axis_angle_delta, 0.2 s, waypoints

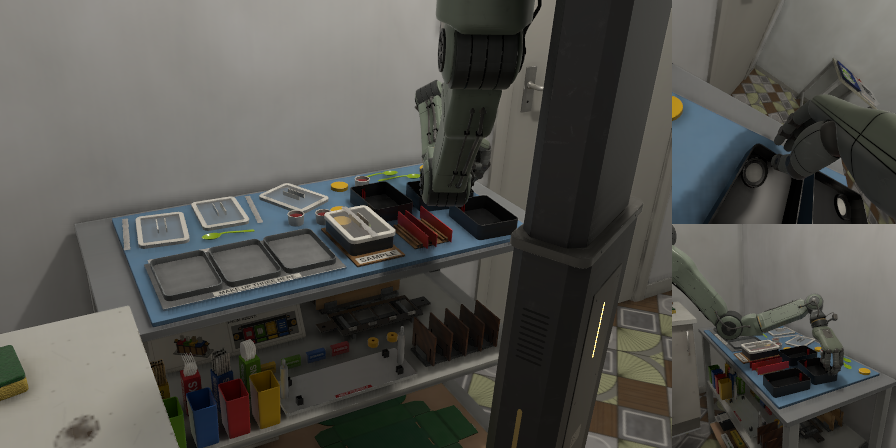R 372 -570 893, 0 0 -100, -57 -82 0, 16, tips 20 39 149, 31 73 150, 8 74 150, -14 49 80. Base. Camera -414 986 1599, 55 -70 -45, -78 -62 1

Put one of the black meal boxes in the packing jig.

position: 0.0 0.0 -1.6; rotation: -0.02 0.44 0.90 0.8; gripper: 1.6; thumb: 0.0 0.0 0.0; index: 0.0 0.0 0.0; middle: 0.0 0.0 0.0; ring: 0.0 0.0 0.0
base: 0.0 0.0 -0.1
